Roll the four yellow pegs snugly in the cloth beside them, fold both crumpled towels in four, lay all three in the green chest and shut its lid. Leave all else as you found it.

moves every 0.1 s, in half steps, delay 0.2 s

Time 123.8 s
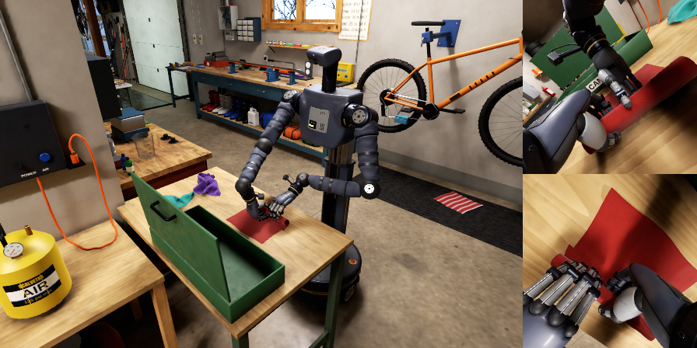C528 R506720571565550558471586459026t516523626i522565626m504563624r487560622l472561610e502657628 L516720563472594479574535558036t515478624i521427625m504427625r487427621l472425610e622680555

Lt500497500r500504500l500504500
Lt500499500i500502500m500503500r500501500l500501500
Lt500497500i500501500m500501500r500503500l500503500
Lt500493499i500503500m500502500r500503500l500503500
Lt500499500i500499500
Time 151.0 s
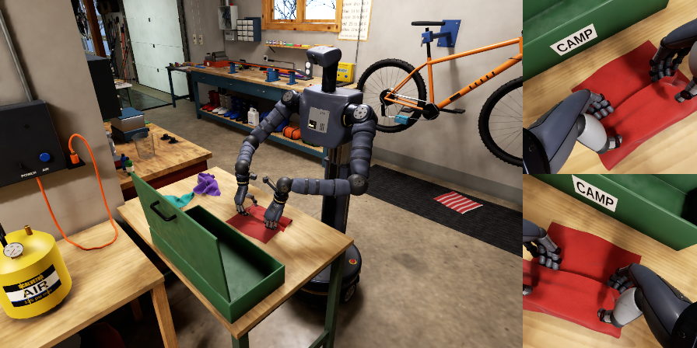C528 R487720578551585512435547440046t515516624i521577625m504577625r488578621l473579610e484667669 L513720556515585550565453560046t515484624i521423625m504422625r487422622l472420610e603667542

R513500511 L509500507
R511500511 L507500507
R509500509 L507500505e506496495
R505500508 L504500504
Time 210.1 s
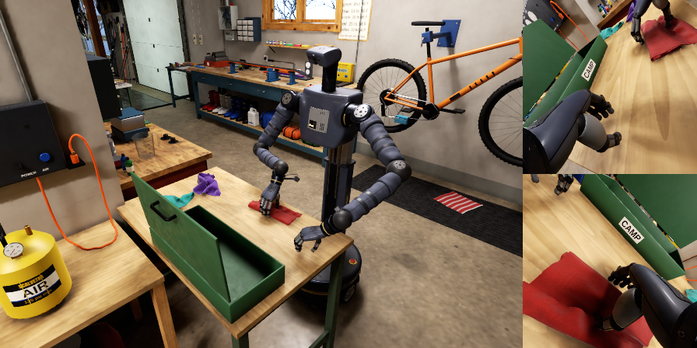C528 R512723578499600498444498417074t515502624i521591625m504591625r488592621l473590609e498680676 L546720504487599504595514472038t515480624i521427625m504427625r487426621l472424610e638644527

R500502500
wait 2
Rt500502501i500498500m500499500r500498500l499502500
R500502500498500500500t500504501i500496500m500497500r500496500l499500500
Rt500507500i500497500m500499500r500493500l499497501
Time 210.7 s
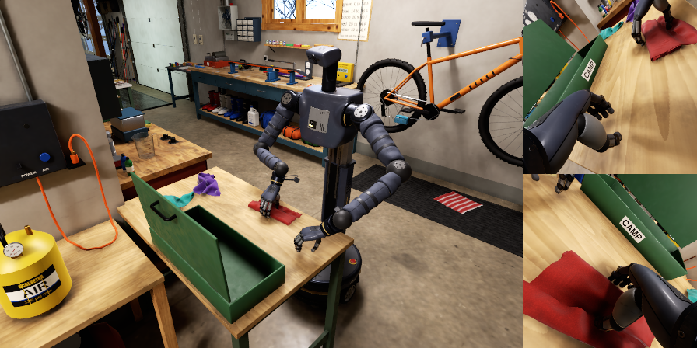C528 R512724578499600498444498417074t515502624i521591625m504591625r488592621l473591609e499680676 L546720504487599504595514472038t515480624i521427625m504427625r487426621l472424610e638644527

Rt501504500i500498500m500498500r500498500l500499500
Rt501504500i500497500r500495500l500495500
Rm500497500r500499500l500499500
Rt500505500m500499500r500496500l500497500
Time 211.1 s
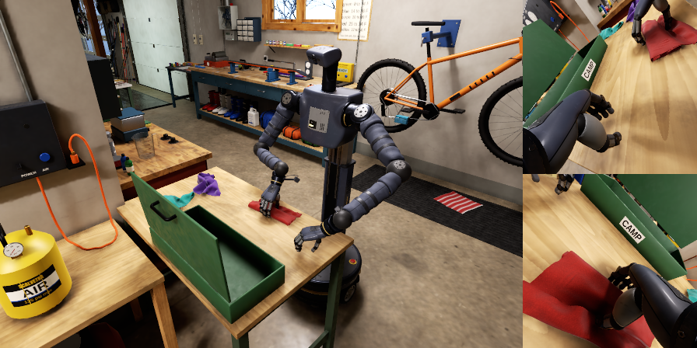C528 R512724578499600498444497417067t515506624i521587625m504589625r488587621l473588609e499680676 L546720504487599504595514472038t515480624i521427625m504427625r487426621l472424610e638644527

Rt501510500i500497500m500498500r500497500l500498500
Rt501514500i500494500m500497500r500497500l500497500
Rt501513499i500494500m500496500r500497500l500497500
Rt501511499i500494500m500495500r500496500l500496500
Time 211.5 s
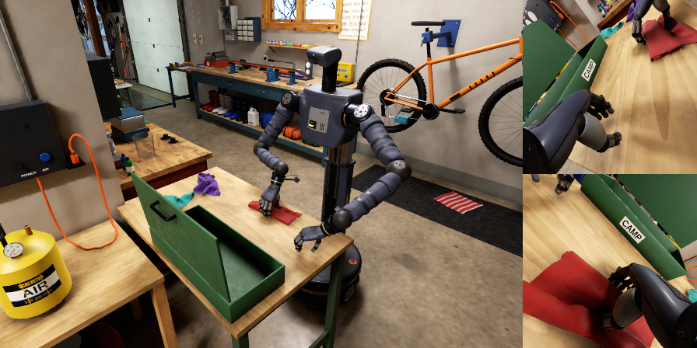C528 R512724578499600498444497417057t515512624i521583625m504586625r488582621l472584609e499680676 L546720504487599504595514472038t515480624i521427625m504427625r487426621l472424610e638644527

Rt501510499i500493500m500495500r500495500l500496500
Rt500510499l500497500
Ri500492500m500497500r500496500l500498500
Rt500511499r500496500l500498500
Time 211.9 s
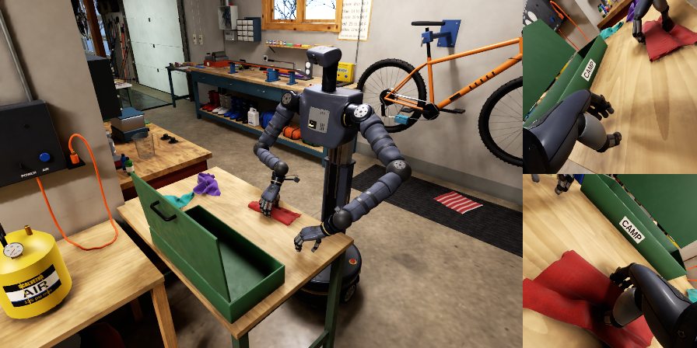C528 R512724578499600497444497417052t515514624i521582626m504581625r488580622l472579609e499680676 L546720504487599504595514472038t515480624i521427625m504427625r487426621l472424610e638644527

Ri500492499
Rt501512499m500497500
Rr500496500
Rl500499500
hold
Ri500492500
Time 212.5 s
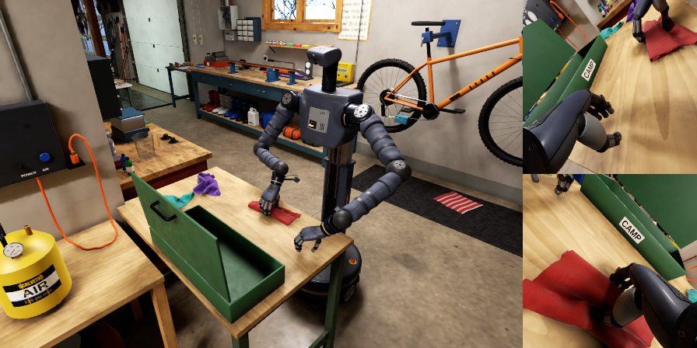C528 R512724578499600497444497417052t515514624i521581625m504581625r487579622l472577609e499680676 L546720504487599504595514472038t515480624i521427625m504427625r487426621l472424610e638644527

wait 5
R498504502500502500500
R498504500500504500500
R498504498500508500500
R498504498500510500500
R498504498502510500500
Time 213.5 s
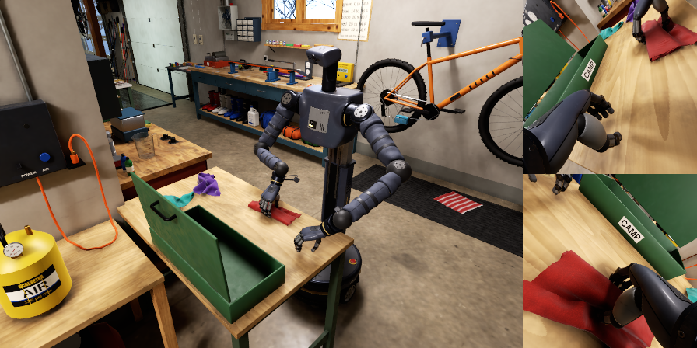C528 R512724578499600497441497420052t516513624i521581626m504580625r487579622l472577609e499681676 L546720504487599504595514472038t515480624i521427625m504427625r487426621l472424610e638644527

R498504496502510500500
R496502496500510500500t500514498
R496502496500510500500m500497499r500496499
R496504496500510500500
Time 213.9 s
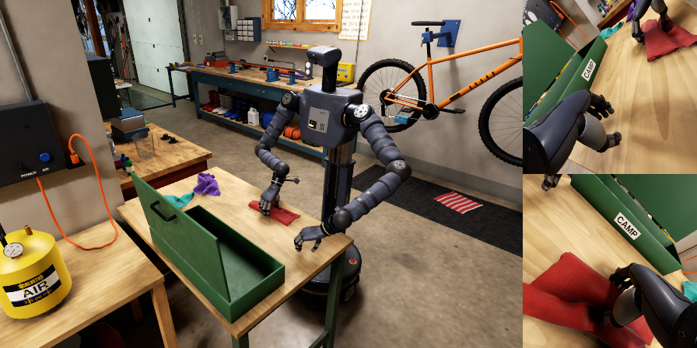C528 R511724577499600498435497424052t515513624i521580626m504580625r487579622l472577609e501682674 L546720504487599504595514472038t515480624i521427625m504427625r487426621l472424610e638644527

R498504496500510500500r500498499
R498502498500508500500
R498502498500506500500
R498502498500506500500r500498500
